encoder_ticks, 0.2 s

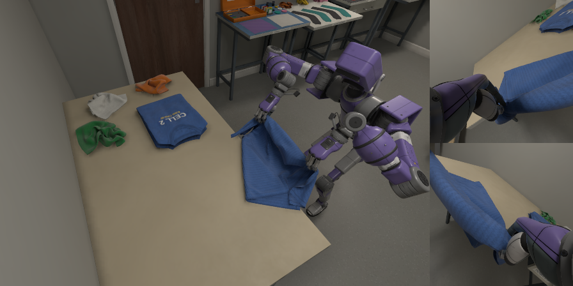R joints 142 69 -90 138 -111 76 -117, 472 -184 862, 2 1 -100, 99 15 2, 2, tips 11 47 120, 21 59 125, 4 68 128, -12 78 122. L joints 121 51 -53 124 66 -103 61, 521 169 927, 3 0 -100, -100 0 -3, 0, tips 11 -49 120, 19 -58 125, 3 -57 126, -12 -51 122. Torso joints 223. Base. Camera 1172 516 1697, -34 -59 -73, -88 48 2
3669,2837,1022,3619,789,2913,721,2,11,47,120,21,59,125,4,68,128,-12,78,122,3419,2627,1444,3463,2796,874,2742,0,11,-49,120,19,-58,125,3,-57,126,-12,-51,122,223,0,0,2048

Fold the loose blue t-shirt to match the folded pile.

3675,2838,1024,3631,793,2925,734,0,20,72,106,20,36,115,5,48,120,-12,71,121,3420,2629,1446,3468,2798,872,2745,0,20,-74,105,20,-36,115,5,-46,120,-12,-51,122,223,-13,0,2048
